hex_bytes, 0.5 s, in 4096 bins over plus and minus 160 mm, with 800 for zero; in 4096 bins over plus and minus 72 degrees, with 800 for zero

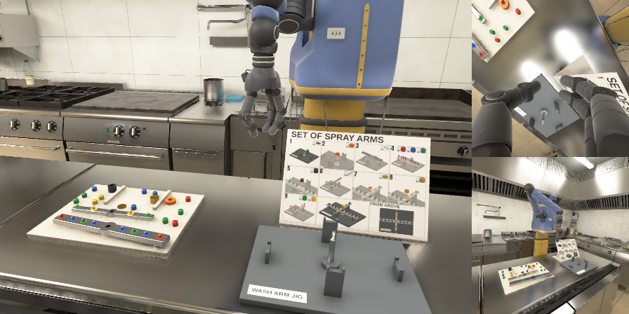R 75 270 931, 0 100 0, 82 -1 57, 34, tips 0 -29 176, 15 27 177, -15 27 177. Base. Camera 565, 0 36 93, 100 0 0

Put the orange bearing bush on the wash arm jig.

C25464BD87F58006D3B60800800800800800800800800800800800800
